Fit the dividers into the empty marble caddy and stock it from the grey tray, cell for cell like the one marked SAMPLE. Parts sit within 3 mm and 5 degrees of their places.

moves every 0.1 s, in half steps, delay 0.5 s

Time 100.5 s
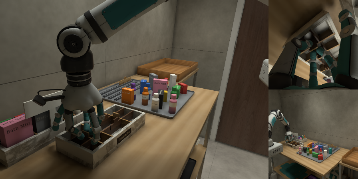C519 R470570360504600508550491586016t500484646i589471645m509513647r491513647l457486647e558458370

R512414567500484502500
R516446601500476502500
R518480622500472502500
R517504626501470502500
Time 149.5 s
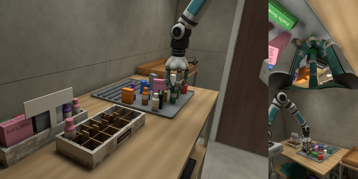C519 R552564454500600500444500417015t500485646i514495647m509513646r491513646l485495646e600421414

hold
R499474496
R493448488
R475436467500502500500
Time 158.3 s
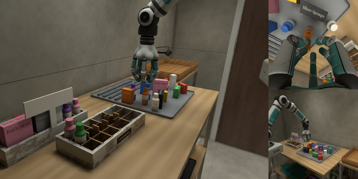C519 R517556445500600499428499430032t500476646i522493647m514519646r486519647l477493647e587428409

hold
hold
R502500500
hold
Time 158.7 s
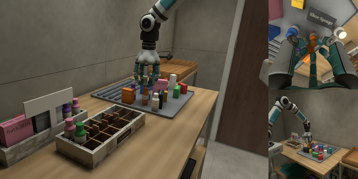C519 R518560447500600500428500430032t500476646i522493647m514519646r486519647l477493647e585430411

R500502500
hold
hold
hold
R504514499
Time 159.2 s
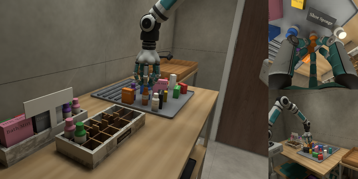C519 R518560447500600500428500430032t500476646i522493647m514519646r486519647l477493647e585430411

R504528499
R502532499
R500528500
R502516499
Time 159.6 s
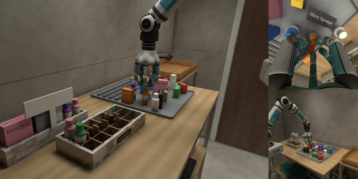C519 R517560447500600500428500430032t500476646i522493647m514519646r486519647l477493647e585430411

hold
hold
hold
hold
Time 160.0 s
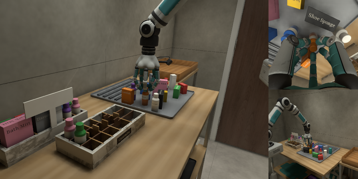C519 R518567447500600500428500430032t500476646i522493647m514519646r486519647l477493647e582433412

hold
hold
R502496500
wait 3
Rt500503500i496501500m498497500r503497500l503501500
Rt500504500i495502500m497496500r503495500l505501500
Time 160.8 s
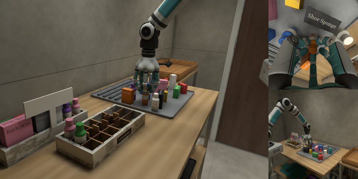C519 R518567447500600500428500430032t500476646i522493647m514519646r486519647l477493647e582433413

Rt500504500i495502500r504495500
Rt500504501i495502500m497496500r504495500l505501500
Rt500504501i495502500m497496500r504495500l505502500
Rt500505500i494502499m497496500r504495499l505502500
Rt500502499i499500499m497496500r501499499l503501500
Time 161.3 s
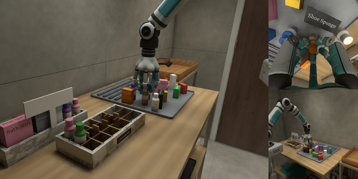C519 R518567447500600500428500430027t500479646i520493647m513517647r487517647l479493647e582433412

Rt500505497i493502496m496495496r505493495l506502496
Rt500511494i484505491m492488491r510486490l514505491
Rt500517490i477507485m487482485r514480484l521507485
Rt500517490i477508484r514480484l522507485
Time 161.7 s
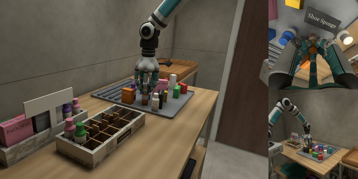C519 R518567447500600500428500430018t500483648i516495648m510514647r490513648l484495647e582433412

Ri477508485r514480485
Rl521506486
hold
hold
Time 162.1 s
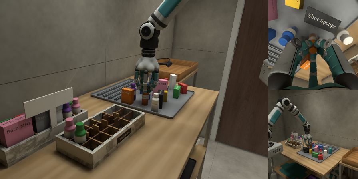C519 R518567447500600500428500430015t500484647i515495647m509512646r491512647l485495646e582433412

R502484500
R502470500
R502454500
R502448500
R502464500
R502486500
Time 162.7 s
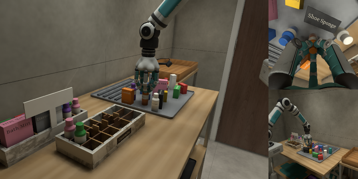C519 R518566447500600500428500430015t500484646i515495647m509512646r491512647l485495646e583432412

hold
hold
R493494478
R483490454
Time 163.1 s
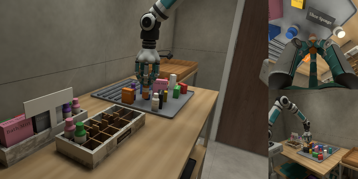C519 R518557447500600500428500430015t500484646i515495647m509512646r491512647l485495646e586428410

R473486429
R465484413
R459482401
R457480394
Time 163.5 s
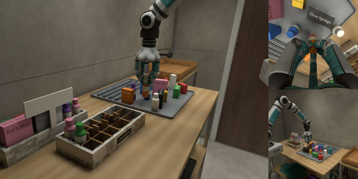C519 R517557445500600500428500430015t500484646i515495647m509512646r491512647l485495646e586428409

R455478392
R457478392
R457480392
R457480392
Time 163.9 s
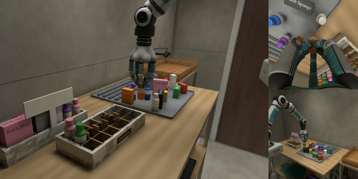C519 R509554427500600500428500430015t500484646i515495647m509512646r492512647l485495646e584427401

R455480394
R455480394i478508485m487483486r513480485
R457480392
R459480395
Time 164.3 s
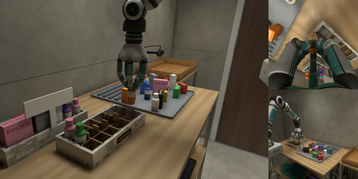C519 R499550403500600500428500430015t500484646i515495647m509512646r492512647l485495646e581427391

R459480401
R462482408
R468484422
R475486436
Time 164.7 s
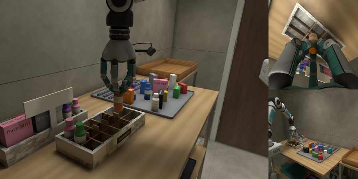C519 R489546379500600500428500430015t500484646i515495646m509512646r491512647l485495646e577431381

R483488452
R488492466
R494494482
hold
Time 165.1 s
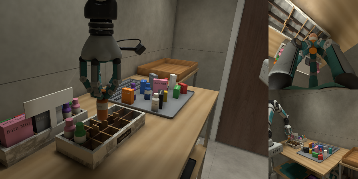C519 R480542359500600500428500430015t500484646i515496646m509512646r491512647l485495646e572437373

hold
hold
hold
R502516500
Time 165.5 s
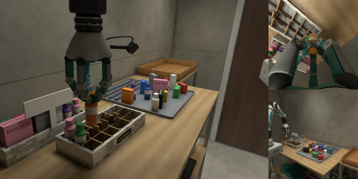C519 R477541350500600500428500430015t500484646i515495646m509512646r491512647l485495646e570440369

R502538500
R502560500
R504572501500498498500
R504572501
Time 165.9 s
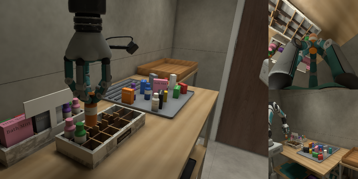C519 R477541350500600500428500430015t500484646i515495646m509512646r491512647l485495646e570439369

R502562500
R502546500r512480485l522505486
R504530501
R503514503
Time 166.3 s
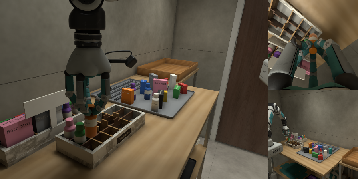C519 R477553350501600500429501430014t500484646i515496646m509512646r491512647l485495646e566445368

hold
hold
hold
Rt500508496i488504494m493491494r507490494l511503494
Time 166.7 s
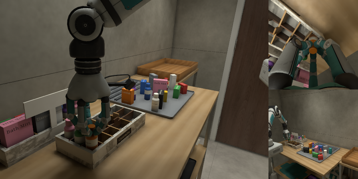C519 R477565350501600500429501430014t500484646i515496646m509512646r491512647l485495646e563450368

Rt500500501i499500500m500499500r500499500l501500500
Rt500499500i501500500m500501500r500501500l499500500
Rr500500499
Rt500499499i500500499m500500499r500500499l500500499
Ri501500499m501501499r499500499l499500499
Rt500497500i503499500m502503500r498502500l497499500
Rt500497500i503499500m502503500r498503500
Rt500498500m501501500r498502500l498499500
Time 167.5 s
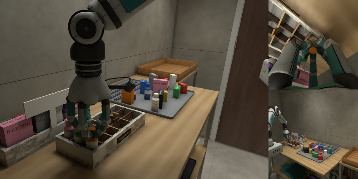C519 R477565350501600500429501430018t500482647i517495647m510514646r490514647l483494647e563450368

Rm501501500r499502500
hold
Rm501501501
Rl499500501
hold
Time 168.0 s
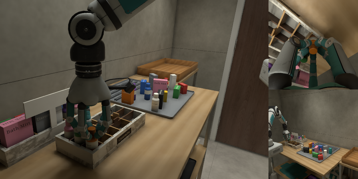C519 R477565350501600500429501430024t500479647i519494647m512516646r488516646l481493646e562450368

hold
R502482500t500497500i503499500m502502500r498502500l497500500
R502468500
R502456500m501502500
R505454505
R512460524
R521470549
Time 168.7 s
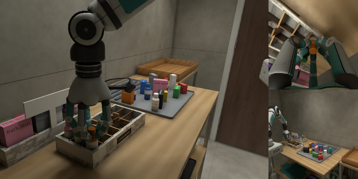C519 R477564350501600500429501430027t500478647i520494647m513518647r487517646l479493647e563450368

R532484578
R541498599
R546504611
R547504613
